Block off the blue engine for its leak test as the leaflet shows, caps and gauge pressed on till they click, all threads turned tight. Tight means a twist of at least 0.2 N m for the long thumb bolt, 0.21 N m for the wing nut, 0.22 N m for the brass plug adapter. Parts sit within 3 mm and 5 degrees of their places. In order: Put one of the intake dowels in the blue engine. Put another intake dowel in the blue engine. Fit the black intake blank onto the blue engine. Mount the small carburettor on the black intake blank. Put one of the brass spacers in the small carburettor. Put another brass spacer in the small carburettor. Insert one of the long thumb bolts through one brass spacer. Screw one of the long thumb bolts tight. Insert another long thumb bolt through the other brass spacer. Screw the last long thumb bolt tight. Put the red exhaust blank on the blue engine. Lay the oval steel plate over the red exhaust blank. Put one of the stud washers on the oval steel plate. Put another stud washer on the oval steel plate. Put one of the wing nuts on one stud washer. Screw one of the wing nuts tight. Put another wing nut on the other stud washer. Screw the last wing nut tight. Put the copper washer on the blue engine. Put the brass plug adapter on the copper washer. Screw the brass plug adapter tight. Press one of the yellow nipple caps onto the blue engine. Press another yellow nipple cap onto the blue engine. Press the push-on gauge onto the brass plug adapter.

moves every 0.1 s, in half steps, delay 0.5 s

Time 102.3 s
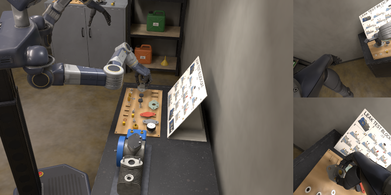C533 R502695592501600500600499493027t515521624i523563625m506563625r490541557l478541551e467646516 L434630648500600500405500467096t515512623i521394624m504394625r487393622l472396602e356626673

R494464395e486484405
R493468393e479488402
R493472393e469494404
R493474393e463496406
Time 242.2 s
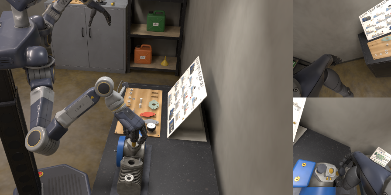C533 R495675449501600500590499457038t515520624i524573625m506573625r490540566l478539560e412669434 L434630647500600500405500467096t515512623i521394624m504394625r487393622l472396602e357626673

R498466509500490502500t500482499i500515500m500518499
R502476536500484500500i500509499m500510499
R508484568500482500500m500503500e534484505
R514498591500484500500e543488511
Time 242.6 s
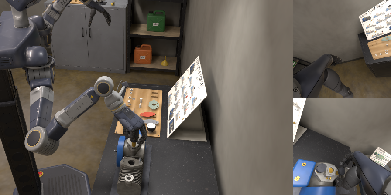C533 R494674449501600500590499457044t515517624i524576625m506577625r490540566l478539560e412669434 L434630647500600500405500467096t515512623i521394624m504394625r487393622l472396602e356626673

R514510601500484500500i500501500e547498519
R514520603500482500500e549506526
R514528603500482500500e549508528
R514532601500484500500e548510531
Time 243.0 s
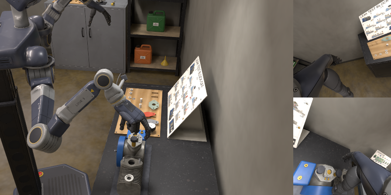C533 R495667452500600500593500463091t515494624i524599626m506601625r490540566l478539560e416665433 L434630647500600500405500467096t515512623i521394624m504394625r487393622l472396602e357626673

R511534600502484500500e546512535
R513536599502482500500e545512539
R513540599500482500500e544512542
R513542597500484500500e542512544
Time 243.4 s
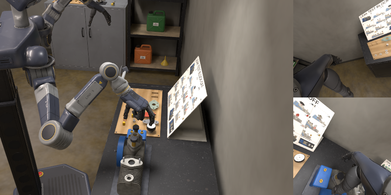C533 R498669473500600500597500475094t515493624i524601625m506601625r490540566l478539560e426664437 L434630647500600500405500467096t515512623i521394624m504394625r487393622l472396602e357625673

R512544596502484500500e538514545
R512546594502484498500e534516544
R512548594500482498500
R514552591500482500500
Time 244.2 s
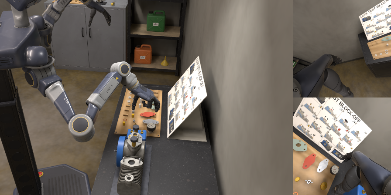C533 R505687517500600500600500500094t515493624i524601625m506601625r490540566l478539560e445669453 L434630647500600500406500467096t515512623i521394624m504394625r487393622l472396602e356626673

R502544526
R500524508
R500508498500500500500
hold
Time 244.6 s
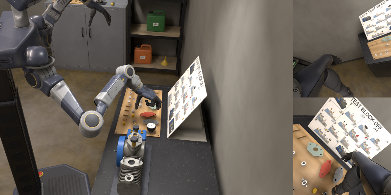C533 R508699537499600500599501513094t515493624i524601625m506601625r490540566l478539560e451673465 L434630647500600500405500467096t515512623i521394624m504394625r487393622l472396602e356626673

hold
R498498498
hold
hold
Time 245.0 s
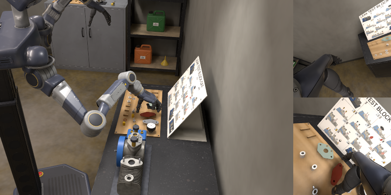C533 R510710545500600500598500518094t515493624i524601625m506601625r490540566l478539560e451676469 L434630647500600500405500467096t515512623i521394624m504394625r487393622l472396602e356626673

R500498498
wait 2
R498512498
R498526498500502500500
R498524498
R500514498
R500506498
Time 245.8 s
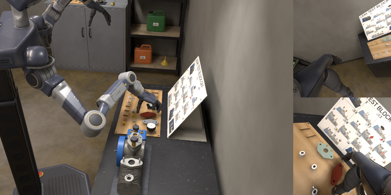C533 R510710544500600500598500518094t515493624i524601625m506601625r490540566l478539560e451676469 L434630647500600500405500467096t515512623i521394624m504394625r487393622l472396602e356626673

R498502498
hold
hold
R500498498502502500500
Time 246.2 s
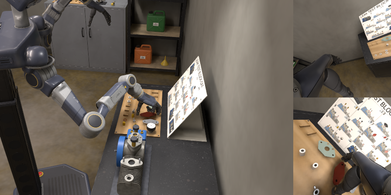C533 R510714544500600500598500518094t515493624i524601625m506601625r490540566l478539560e450678470 L434630647500600500405500467096t515512623i521394624m504394625r487393622l472396602e356626673

hold
R500500498500502500500
hold
hold
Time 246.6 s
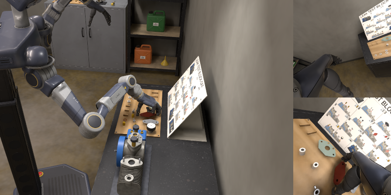C533 R510715544500600500598500518094t515493624i524601625m506601625r490540566l478539560e449678470 L434630647500600500405500467096t515512623i521394624m504394625r487393622l472396602e356626673

hold
Rt500507501i500494500m500495500
hold
Ri500495500m500495500
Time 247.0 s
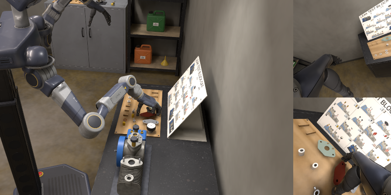C533 R510715544500600500599500516094t515493624i524601625m506601625r490540566l478539560e449679470 L434630647500600500405500467096t515512623i521394624m504394625r487393622l472396602e356626673

Rt500504500i499501500m500495500
Rm500495500
Rt500501500m500500499
Rt500503501i500494501m500499500r500500499
Rt500505501i500492501m500498500r500500497l501500497
hold
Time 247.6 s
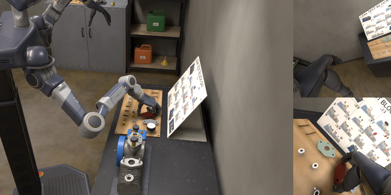C533 R510715544500600500599500516083t515499625i524597625m506596625r490540566l478539560e449679470 L434630647500600500405500467096t515512623i521394624m504394625r487393622l472396602e356626673

Ri499495501m500496500r500500497
Rr500500497l500500498
Rr500500497l500500498
Rt500504500r500500497l500500498
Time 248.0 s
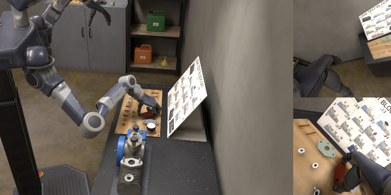C533 R510715544500600500599500516082t515500625i524598625m506595625r490540566l478539560e449679470 L434630647500600500405500467096t515512623i521394624m504394625r487393622l472396602e356626673

Rr500501498l500501498
hold
Rl500501499
Rr499501499l500501499
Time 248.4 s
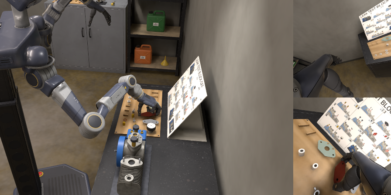C533 R510715545500600500599500516078t515502625i524595626m506594625r490540562l479539556e449679470 L434630647500600500405500467096t515512623i521394624m504394625r487393622l472396602e356626673

Rt499504500i499496500
hold
hold
Rt500505500i499496500m500495500r500501499
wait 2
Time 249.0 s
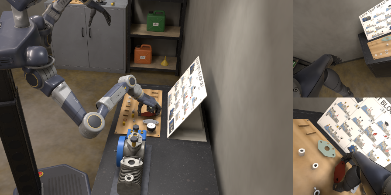C533 R510715544500600500599500516078t515502625i524595626m506594625r490541559l478541553e449679470 L434630647500600500405500467096t515512623i521394624m504394625r487393622l472396602e356626673

Rt501506500i499495500m500495500
hold
hold
hold
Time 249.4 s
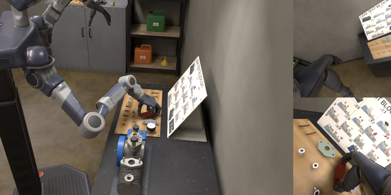C533 R510715544500600500599500516077t514502625i525594625m506594625r490542558l478541553e449679470 L434630647500600500405500467096t515512623i521394624m504394625r487393622l472396602e356626673

hold
R498488498
R499474494
R496454480500502498500e507480486
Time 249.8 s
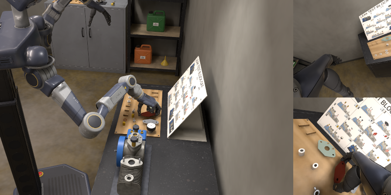C533 R510715544500600500599500516076t515502624i525593625m506593625r490542558l478541553e449679470 L434630647500600500405500467096t515512623i521394624m504394625r487393622l472396602e356626673

R492436463500504500500e505474474
R490428443502506500500e496474464
R488430427500506500500e486478454
R487436419500504500500e479478451
R486438415500504502500
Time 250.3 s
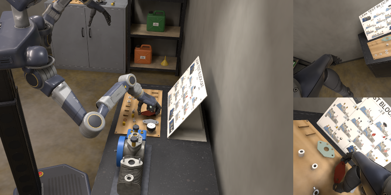C533 R510713544500600500599500516076t515502624i525593625m506593625r490542558l478541553e450678470 L434630647500600500405500467096t515512623i521394624m504394625r487393622l472396602e356626673

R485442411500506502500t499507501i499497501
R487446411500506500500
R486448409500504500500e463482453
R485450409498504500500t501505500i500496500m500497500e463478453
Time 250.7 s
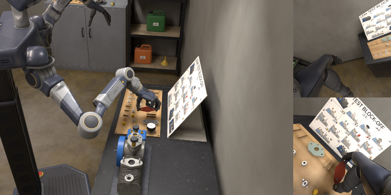C533 R508698533501600500599499512076t515502624i524593625m506592625r490542558l478541553e449673462 L434630647500600500405500467096t515512623i521394624m504394625r487393622l472396602e356626673

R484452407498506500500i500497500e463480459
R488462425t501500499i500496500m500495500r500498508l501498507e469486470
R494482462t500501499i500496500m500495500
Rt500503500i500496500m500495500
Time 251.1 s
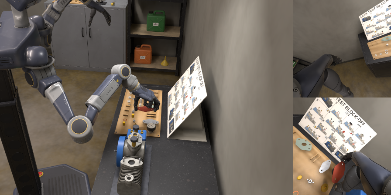C533 R505686514501600501600499508070t514506625i524591625m506590625r490542558l478541553e442669451 L434630647500600500405500467096t515512623i521394624m504394625r487393622l472396602e356626673

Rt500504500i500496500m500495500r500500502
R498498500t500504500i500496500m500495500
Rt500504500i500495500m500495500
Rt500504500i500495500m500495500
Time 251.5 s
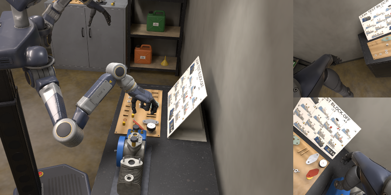C533 R502676495501600500600499505062t515510625i524587626m506586625r490541560l478540554e433666442 L434629647500600500405500467096t515512623i521394624m504394625r487393622l472396602e356626673

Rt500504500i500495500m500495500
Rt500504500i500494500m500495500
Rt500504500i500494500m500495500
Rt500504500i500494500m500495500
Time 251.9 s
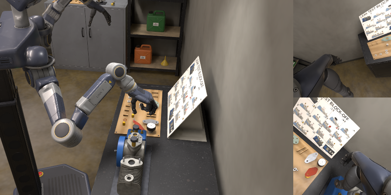C533 R502676494500600500600500505052t515514624i524582626m506580625r490540566l479539560e433665441 L434630647500600500405500467096t515512623i521394624m504394625r487393622l472396602e356626673

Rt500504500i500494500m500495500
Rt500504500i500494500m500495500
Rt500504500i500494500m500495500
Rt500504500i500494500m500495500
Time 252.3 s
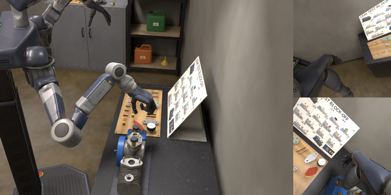C533 R502675494500600500600500505041t515518624i524575626m506573625r490540566l479539560e433665441 L434630647500600500405500467096t515512623i521394624m504394625r487393622l472396602e356626673

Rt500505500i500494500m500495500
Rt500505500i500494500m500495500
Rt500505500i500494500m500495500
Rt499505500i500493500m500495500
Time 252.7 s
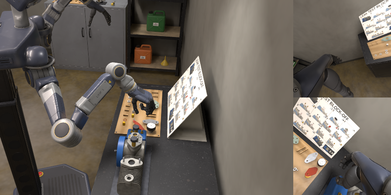C533 R502675494500600500600500505029t515523624i524567626m506567625r490540566l479539560e433665441 L434630647500600500405500467096t515512623i521394624m504394625r487393622l472396602e356626673

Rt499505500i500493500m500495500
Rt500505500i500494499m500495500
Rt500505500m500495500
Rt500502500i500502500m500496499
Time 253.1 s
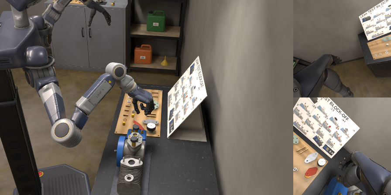C533 R502675494500600500600500505017t516528624i524560626m506561625r490540566l479539560e433665441 L434630647500600500405500467096t515512623i521394624m504394625r487393622l472396602e356626673

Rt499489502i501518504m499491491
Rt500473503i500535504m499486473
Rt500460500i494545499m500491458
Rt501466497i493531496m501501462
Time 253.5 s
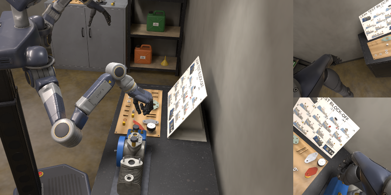C533 R502675494500600500600500505004t515534625i524552626m506554626r490540566l479539560e433665441 L434630647500600500405500467096t515512623i521394624m504394625r487393622l472396602e356626673

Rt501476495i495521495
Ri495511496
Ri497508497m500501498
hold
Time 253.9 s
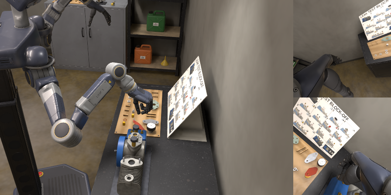C533 R502675494500600500600500505016t514525627i525569629m505542613r490540566l479539560e433665441 L434630647500600500405500467096t515512623i521394624m504394625r487393622l472396602e356626673

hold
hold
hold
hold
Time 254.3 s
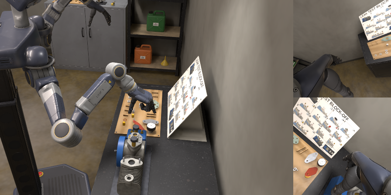C533 R502675494500600500600500505069t516489623i517602625m506543575r490540566l479539560e433665441 L434630647500600500405500467096t515512623i521394624m504394625r487393622l472396602e356626673

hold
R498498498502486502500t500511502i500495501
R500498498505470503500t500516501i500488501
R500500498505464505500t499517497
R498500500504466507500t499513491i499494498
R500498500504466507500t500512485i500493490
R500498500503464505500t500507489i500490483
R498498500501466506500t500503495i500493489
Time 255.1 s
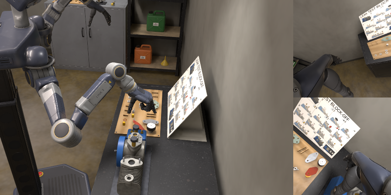C533 R502675494500600500600500509067t516490623i515600625m506543575r490540566l479539560e432666441 L434630647500600500405500467096t515512623i521394624m504394625r487393622l472396602e356626673

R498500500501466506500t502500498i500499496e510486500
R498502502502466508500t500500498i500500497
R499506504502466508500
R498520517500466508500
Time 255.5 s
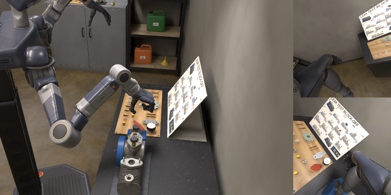C533 R502675494494600503594505535039t515511615i515587623m506543575r490540566l479539560e432666441 L434630647500600500405500467096t515512623i521394624m504394625r487393622l472396602e356626673

R495536526499466506500
R494544530499466506500
R494544530499466506500
R496542529497466507500
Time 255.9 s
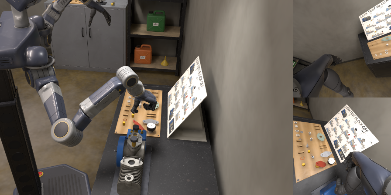C533 R502676494489599502581508558033t516514609i515580611m506543575r490540566l479539560e434664441 L434630647500600500405500467096t515512623i521394624m504394625r487393622l472396602e356626673

R496544528497466507500
R494544528497464507500
R494544528497464507500e523500524
R496544528497466507500e526496525
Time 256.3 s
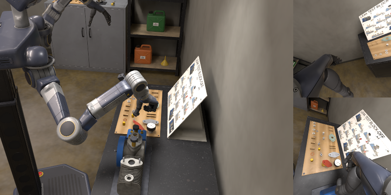C533 R502683499483599498562512577032t515514608i516580609m506543575r490540566l479539560e438666445 L434630647500600500405500467096t515512623i521394624m504394625r487393622l472396602e356626673

R496544528497466507500
R494546528495466505500
R496544528495468503500
R496538521498480502500
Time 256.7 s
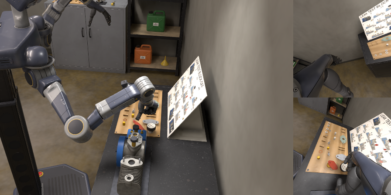C533 R501692505479597491539517591032t515514608i516580609m506543575r490540566l479539560e442668450 L434630647500600500405500467096t515512623i521394624m504394625r487393622l472396602e356626673

R495532515
R495518507
hold
hold
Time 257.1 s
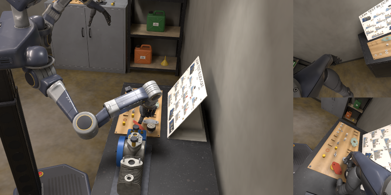C533 R500702511478596482513521597032t515514608i516580609m506543575r490540566l479539560e448668456 L434630647500600500405500467096t515512623i521394624m504394625r487393622l472396602e356626673

hold
R495514497500502500500
R490528494
R490526494500502500500
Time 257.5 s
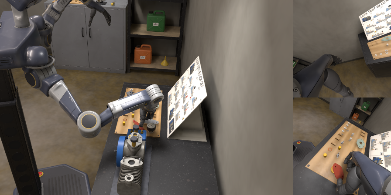C533 R500709515478595480504522598032t515514608i516580609m506543575r490540566l479539560e449670460 L434630647500600500405500467096t515512623i521394624m504394625r487393622l472396602e356626673

R495514495502504500500
hold
R498500498
hold
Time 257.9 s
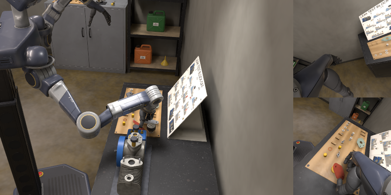C533 R499712514478595480505522598032t515514608i516580609m506543575r490540566l479539560e449670460 L434630647500600500405500467096t515512623i521394624m504394625r487393622l472396602e356626673

hold
Rt501505499i501494499
hold
hold
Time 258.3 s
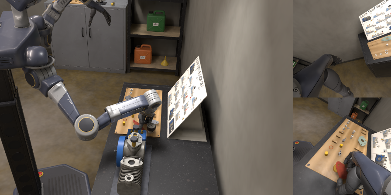C533 R499714513478596481507521598032t515514608i516580609m506543575r490540566l479539560e447673459 L434630647500600500405500467096t515512623i521394624m504394625r487393622l472396602e356626673

Ri501495500
Ri500498499m500500499
Rt500503499i500496498m500500497r500500497l500500498
Rt500504498
Rt501505498i501495499m500500497r500500497l501500497
Rm500500497r500500497l501501497
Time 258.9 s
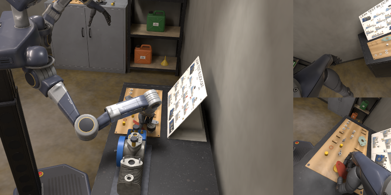C533 R499714513478596481507521598026t516518607i516575608m506543575r490540566l479539560e447673459 L434630647500600500405500467096t515512623i521394624m504394625r487393622l472396602e356626673

Rt500504499m500500497
Rm500500497r500500497l500500498
R498498498m500500497r500501497l500500498
R496494499m500500497l500500498
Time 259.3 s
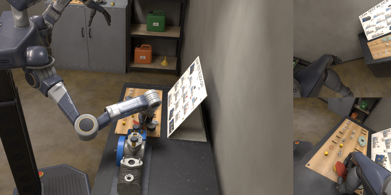C533 R499714513478596481507521598024t516519606i517572607m506543572r490540563l479539558e447673459 L434630647500600500405500467096t515512623i521394624m504394625r487393622l472396602e356626673

R496488499m501500497r500501497l500501498
R496484499
R494482499m500501498r500501498l500501498e503488493
R492478500
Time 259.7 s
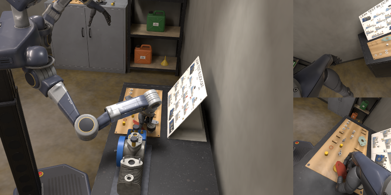C533 R499714513478596481507521598023t517520607i517572607m506544568r490540560l479540555e447673459 L434630647500600500405500467096t515512623i521394624m504394625r487393622l472396602e356626673

R492474500
R492472500m500501499r499502499l500501499
R492478500
hold
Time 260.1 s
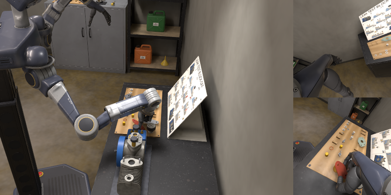C533 R498712513478596481507521598023t516520607i517572607m507544565r490541557l478541552e447672459 L434630647500600500405500467096t515512623i521394624m504394625r487393622l472396602e356626673

hold
hold
hold
R498492500499508488500
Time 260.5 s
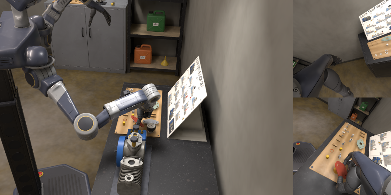C533 R497707514478596481507521598023t516520607i517572607m506545563r490543556l478542551e447670457 L434630647500600500405500467096t515512623i521394624m504394625r487393622l472396602e356626673

R499488504501518475500
R503486512500522469500
R509488523500520469500
R523494542500520471500
R535502556498522472500e514502517
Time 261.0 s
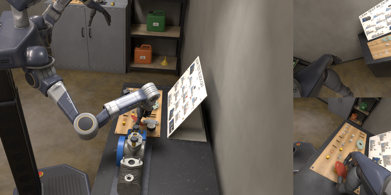C533 R497706514478596481508521598024t516520607i517572607m506545563r489543555l478542551e447670457 L434630647500600500405500467096t515512623i521394624m504394625r487393622l472396602e356626673

R541510565494522471500
R541514565494520471500
R538518563492520471500
R536524562492522471500
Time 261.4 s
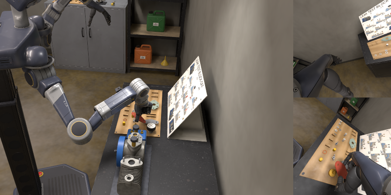C533 R499704517497598483527517595024t516520607i517572607m506545563r489543555l478542551e442673454 L433629647500600500405500467096t515512623i521394624m504394625r487393622l472396602e356626673

R535532560490520472500
R532536554490518473500
R520536535494512483500
R507532515
